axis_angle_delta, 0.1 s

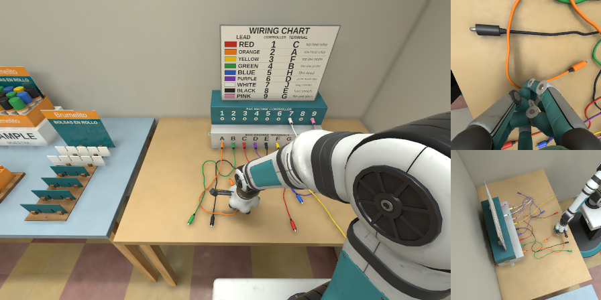R 417 133 871, 21 6 -98, 54 -84 6, 14, tips 0 24 105, 9 -5 148, 4 10 148, 5 -10 126, 23 9 80. Base. Head 0 45. Camera 22 187 1557, 71 0 -71, 0 -100 0

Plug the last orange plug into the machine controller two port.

position: -0.4 -0.1 -0.7; rotation: -0.01 0.53 0.85 0.6; gripper: 2.1; thumb: 0.0 0.3 -0.7; index: -0.2 0.3 -0.1; middle: 0.0 -0.3 -0.1; ring: 0.7 -0.6 -1.2; little: -0.3 -0.2 1.3
base: 0.0 0.0 0.0
